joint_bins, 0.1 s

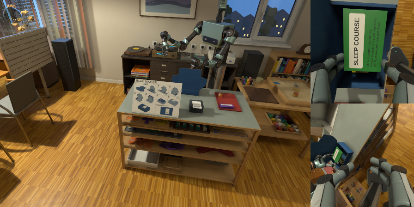R joints 37 12 88 44 -111 107, 602 -198 1096, 17 49 -85, 0 -87 -50, 38, tips 0 -28 145, 12 27 146, -12 27 147. L joints 22 0 85 4 -102 51, 549 220 913, 8 -7 -99, -65 -76 0, 85, tips 0 52 146, 12 -49 147, -12 -49 147. Torso joints 821. Base. Camera 1778 1536 1754, -44 -72 -54, -86 50 3

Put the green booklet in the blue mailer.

128 128 128 128 128 128 76 128 128 128 128 128 128 128 128 128 127 128 125 128 132 128 142 128 128 128 128 128 128 128 128 128 128 128 128 128
